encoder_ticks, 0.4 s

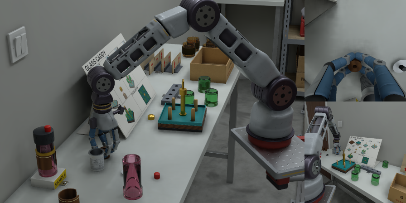R joints 0 38 87 0 55 -119, 940 3 844, 0 0 -100, -49 87 0, 0, tips 19 -7 146, 18 6 146, -18 13 146, -18 -14 146. Torso joints 291. Base. Camera 1241 1463 1672, -28 -87 -40, -95 31 -2
2045,2485,3034,2048,2672,695,0,19,-7,146,18,6,146,-18,13,146,-18,-14,146,291,0,0,2048

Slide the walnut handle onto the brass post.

2057,2430,3086,2048,2675,683,0,18,-3,144,18,-2,143,-18,5,143,-18,-5,143,291,0,0,2048
